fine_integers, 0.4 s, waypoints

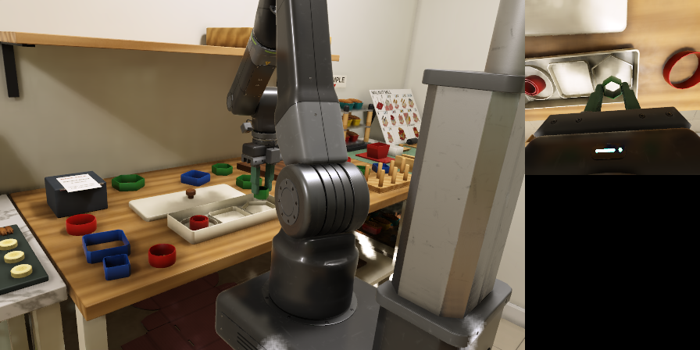R 400 -187 932, 0 0 -100, -2 -100 0, 34. Base. Camera -305 473 1270, 70 -65 -30, -67 -74 6
39989,-18739,93207,-31373,240,39,3426,0,0,0

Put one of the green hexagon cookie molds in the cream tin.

39966,-18863,92610,-31375,240,41,3006,-18,20,0
